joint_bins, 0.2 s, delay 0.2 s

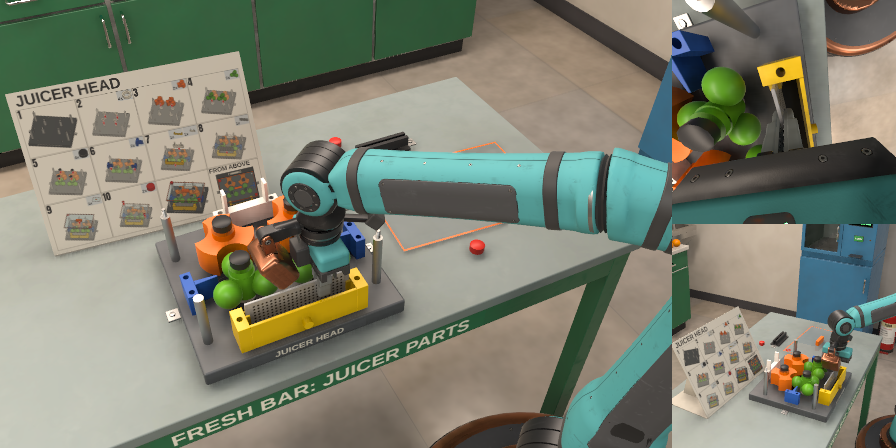R joints -38 -16 120 0 75 -49, 397 265 83, 1 0 -100, -100 4 -1, 3. Base. Camera -253 559 884, 66 -32 -68, -45 -89 -1

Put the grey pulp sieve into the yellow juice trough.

128 128 128 128 128 128 0 128 128 128
